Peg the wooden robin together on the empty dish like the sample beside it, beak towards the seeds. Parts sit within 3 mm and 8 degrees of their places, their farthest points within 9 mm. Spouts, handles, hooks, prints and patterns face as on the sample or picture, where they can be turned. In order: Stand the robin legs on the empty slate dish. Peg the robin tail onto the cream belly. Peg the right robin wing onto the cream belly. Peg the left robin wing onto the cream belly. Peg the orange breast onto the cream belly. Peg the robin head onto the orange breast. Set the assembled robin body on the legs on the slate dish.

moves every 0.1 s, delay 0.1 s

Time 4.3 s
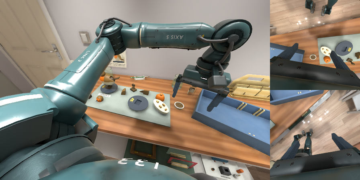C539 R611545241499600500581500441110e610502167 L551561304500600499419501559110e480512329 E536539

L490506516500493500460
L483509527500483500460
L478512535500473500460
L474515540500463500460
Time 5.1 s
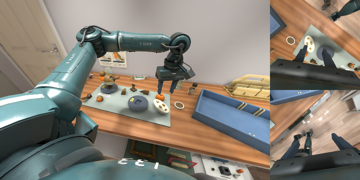C539 R612544241499600500581500441110e610502167 L534570331501600499402500480047e460516335 E536539

L473515544500454500500e475507502
L473516544500455500500
L473516543501455500500
L473515543501454500500
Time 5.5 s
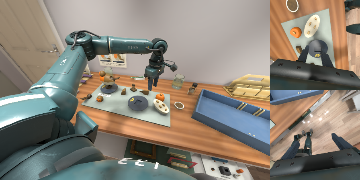C539 R611545241499600500581500441110e610502167 L522577350501600499437500422040e449520336 E536539

L473515543500454500500
L473515543500455501500
L473515543501455501500e494505500
L473516543501454500500e496505500
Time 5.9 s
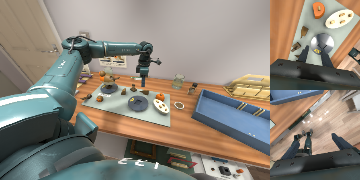C539 R611545241499600500581500441110e610502167 L510584369500600499501499400040e443524336 E536539

L473515543501456500500e500507501
L474515541501462500500e505509503
L476515537501469501500
L483514528500481500500
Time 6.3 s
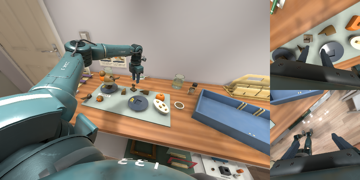C539 R611544241499600500581500441110e610502167 L499591387500600500559500419040e443526336 E536539

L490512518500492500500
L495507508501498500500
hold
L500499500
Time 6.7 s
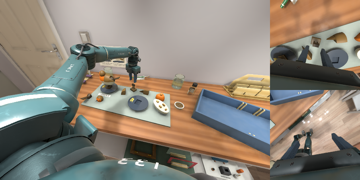C539 R611544241499600500581500441110e610502167 L495595394500600500569500428040e446530337 E536539

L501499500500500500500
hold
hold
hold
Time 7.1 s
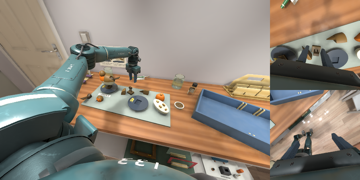C539 R611544241499600500581500441110e610502167 L495595394500600500569500428040e446530337 E536539

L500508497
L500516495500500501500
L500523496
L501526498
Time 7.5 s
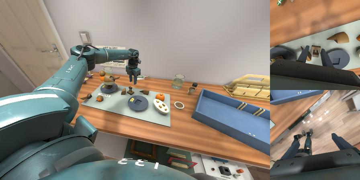C539 R611544241499600500581500441110e610502167 L495599392500600500569500428040e445531337 E536539

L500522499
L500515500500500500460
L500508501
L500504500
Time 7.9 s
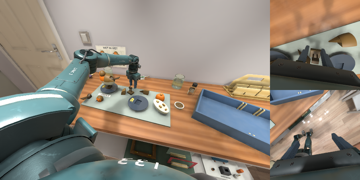C539 R611544241499600500581500441110e610502167 L495608392499600500569500428035e446535338 E536539

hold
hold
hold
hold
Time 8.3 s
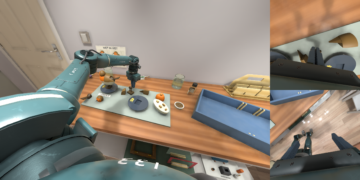C539 R611544241499600500581500441110e610502167 L495608392499600500569500428000e446535338 E536539

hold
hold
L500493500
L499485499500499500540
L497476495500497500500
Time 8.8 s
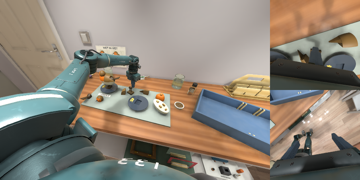C539 R611544241499600500581500441110e610502167 L495607392499600500569500428000e446535338 E536539

L494471490500495499500
L490474483500495499500
L488482480500496500500
L492497486500497500500
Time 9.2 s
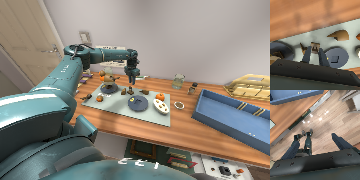C539 R611544241499600500581500441110e610502167 L492596388500600500573500432030e438530336 E536539

L497508495e496499499
L500510499499500500500
hold
hold
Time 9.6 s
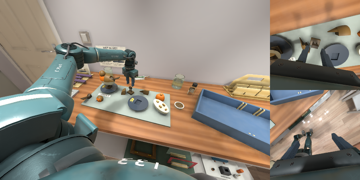C539 R611544241499600500581500441110e610502167 L490597384500600500575500434040e434529335 E536539

hold
hold
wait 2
L499506500
L499513500
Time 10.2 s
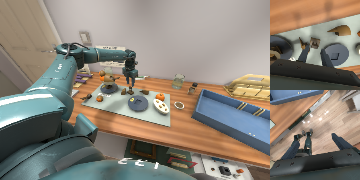C539 R611544241499600500581500441110e610502167 L490597384500600500575500434040e434529335 E536539

L499519501
L499520501
L500517500
L500512499500500500460
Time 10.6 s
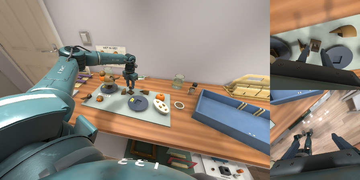C539 R611544241499600500581500441110e610502167 L490604384500600500575500434040e435532335 E536539

L500508500
hold
L500501500
hold
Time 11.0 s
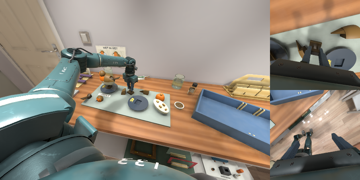C539 R611544241499600500581500441110e610502167 L490608384500600500575500434025e436533336 E536539

hold
hold
L500492500
L500483499500501500500
L503471494500504500500
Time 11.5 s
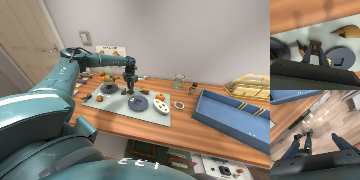C539 R611544241499600500581500441110e610502167 L490606384500600500575500434024e435533336 E536539

L507466487500510500500
L513476477500527500500
L516491467499543501500e496494498
L518501463499551501500e496496498
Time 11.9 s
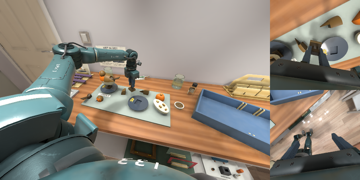C539 R611544241499600500581500441110e610502167 L494595377500600500552500415024e432529334 E536539

L518505463499552500500e498498499
L518508463499552500500
L517510465499549500500
L513512472499536500500
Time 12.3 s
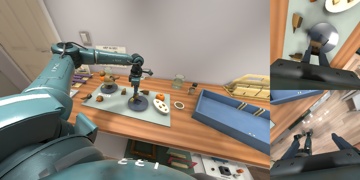C539 R611544241499600500581500441110e610502167 L501597360499600501477500403024e432528334 E536539

L508513482499521500500
L504508492500509500500
L501503497
hold
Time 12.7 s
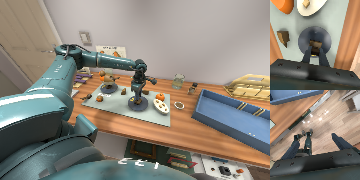C539 R611544241499600500581500441110e610502167 L504601354499600500451500413024e434530335 E536539

hold
L500500501
hold
hold
hold
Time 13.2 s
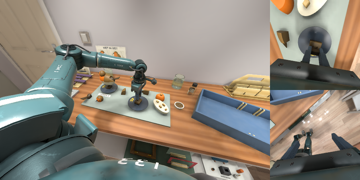C539 R611544241499600500581500441110e610502167 L504602354499600500451500413024e434530335 E536539

L500500501500500499500
L499501502
L499502502500500499500
L499503501
L500504500
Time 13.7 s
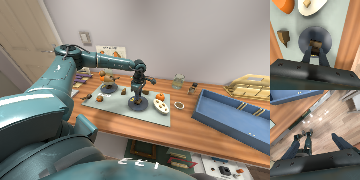C539 R611544241499600500581500441110e610502167 L504602354501600500451501413024e433530335 E536539

L500505500
L500506500
L500506500
L499507500
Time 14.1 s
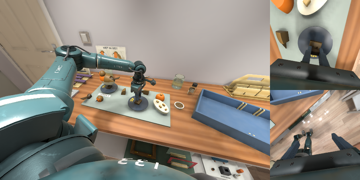C539 R611544241499600500581500441110e610502167 L504604354501600500451501413024e433531335 E536539

L499506500
L499504500500500499500
hold
hold
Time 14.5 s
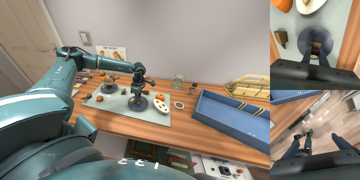C539 R611545241499600500581500441110e610502167 L504605355501600501451501413024e433532335 E536539

L500502500
L501500500500500500510
hold
hold
hold
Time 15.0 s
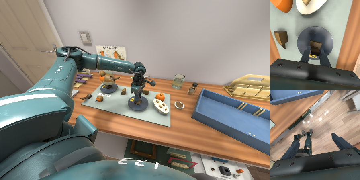C539 R611544241499600500581500441110e610502167 L504605355501600500451501413034e433531335 E536539

hold
hold
L500490500
L498480500500500499506e494490497
L489472502500497499500
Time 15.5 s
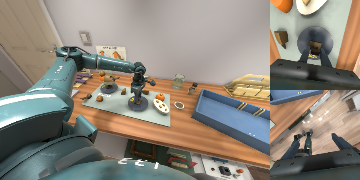C539 R611544241499600500581500441110e610502167 L504604354501600500451501413034e433531335 E536539

L476470504500493500500
L461481507500484500500
L450495509499475500500
L446504509499470500500
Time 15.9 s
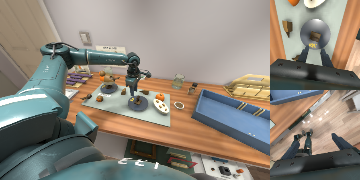C539 R611545241499600500581500441110e610502167 L494593356502600501463502407040e422528331 E536539

L445506509499468501500
L445507509500468501500
L445507510500468500500
L446506510500468500500
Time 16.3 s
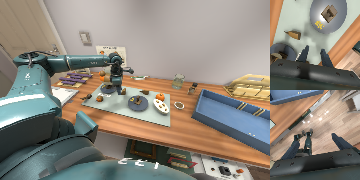C539 R611545241499600500581501441110e610502167 L470595360502600501509500400040e405534321 E536539

L446506510499468501500
L446506510499468501500
L445507509500468501500
L445506509500467501500
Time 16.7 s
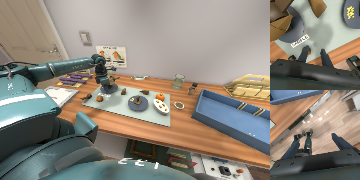C539 R611545241499600500581500441110e610502167 L446598365501600500554499416040e394540310 E536539

L446506510500468500500e489510482
L447507510500472500500e491511485
L451508509500476501500
L463508506499484501500
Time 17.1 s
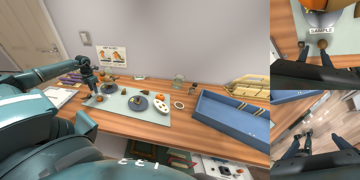C539 R611544241499600500581500441110e610502167 L423600369502600500587499450040e389544301 E536539

L476508504500493501500
L489505502
L497502501
L500500500500500500500
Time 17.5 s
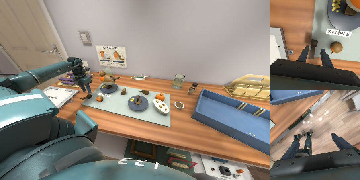C539 R611544241499600500581500441110e610502167 L411603371501600500593499464040e387545299 E536539

hold
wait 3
L499507501
L497515502500500501500
L498522501
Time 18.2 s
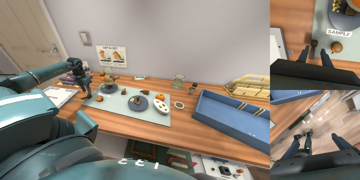C539 R611544241499600500581500441110e610502167 L411605371501600500593499464040e388545299 E536539

L499524500
L499521500
L500514500500500500460
L500508500
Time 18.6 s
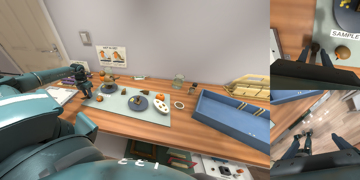C539 R611544241499600500581500441110e610502167 L410614372500600500593500464040e388544301 E536539

L500503500
L500501500
hold
hold
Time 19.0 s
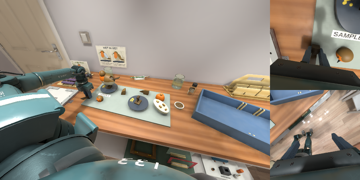C539 R611544241499600500581500441110e610502167 L410616372500600500593500464025e389544302 E536539

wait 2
L500492500
L502483500
L512474497500499500500
L524470493500497500500e499504497
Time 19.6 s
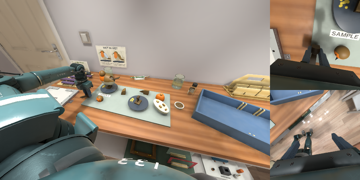C539 R611544241499600500581500441110e610502167 L411611371500600500593500464025e388544301 E536539

L537476490500495500500
L547486487500493500500
L552492485500491500500
L553493485500490499500
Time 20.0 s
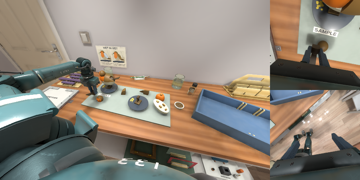C539 R611544241499600500581500441110e610502167 L428602366499600500596501473025e389544301 E536539

L552493485500489499500
L552493486500489499500
L553494486500489499500
L552494485499489500500
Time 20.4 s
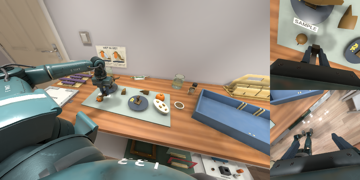C539 R611544241499600500581500441110e610502167 L451599360500600501599500488025e394540309 E536539

L552493485499489500500e526485525
L552493485500490499500e528482525
L552493486501489499500
L552494486500489500500
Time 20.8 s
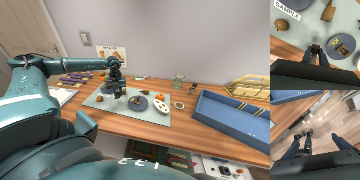C539 R611545241499600500581500441110e610502167 L474597353500600500600500504025e405534320 E536539

L552494486500489500500
L552493486500489499500
L552493485500489499500e545485518
L552493486500490500500e547484515
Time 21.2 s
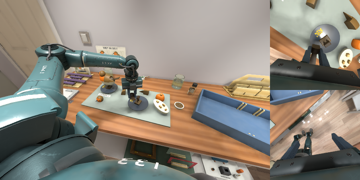C539 R611545241499600500581500441110e610502167 L497594347500600500598500520025e422529330 E536539

L552493486500490500500e548487512
L552494486500489499500
L552494486500489499500
L552494486501490499500
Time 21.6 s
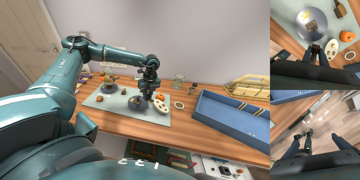C539 R611544241499600500581500441110e610502167 L520591340500600500593500536025e443523336 E536539

L553495486501491500500
L550500486500493500500
L540514489500496499500
L527528493500498499500e529512497
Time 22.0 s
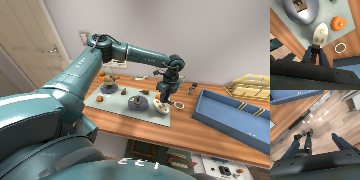C539 R611545241499600500581500441110e610502167 L542590334500600500588500547025e465521336 E536539

L513529497e515512499
L503523500e506508500
L499513501e500506501
Le501501500
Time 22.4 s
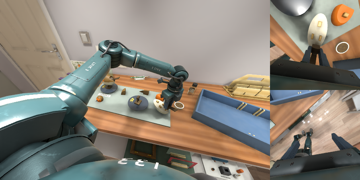C539 R611545241499600500581500441110e610502167 L547602333500600500588500548025e474526335 E536539

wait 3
L500500500
hold
hold
L500500498
L499501497499500500500
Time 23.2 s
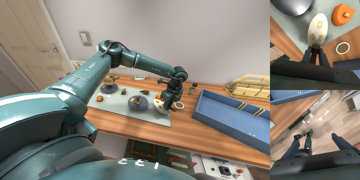C539 R611544241499600500581500441110e610502167 L547602333500600500588500548025e474526335 E536539

L499502498
L499503498499499500500
L500504499
L500506500
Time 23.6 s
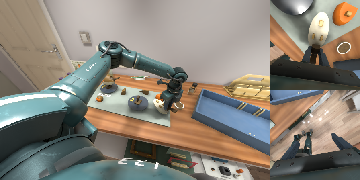C539 R611544241499600500581500441110e610502167 L546603332500600499588500548025e474527335 E536539

L499508501
L498509501
L497509502
L496510503
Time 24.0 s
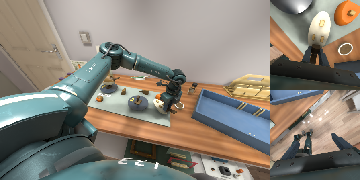C539 R611544241499600500581500441110e610502167 L546605332501600499588500548025e474528335 E536539

L496508503
hold
hold
L499502501
L500500500500500500510
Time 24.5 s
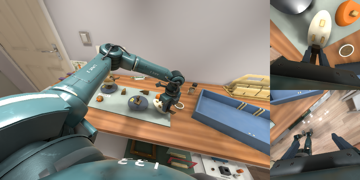C539 R611545241499600500581500441110e610502167 L546607333501600499588500548025e474529336 E536539

hold
hold
hold
hold
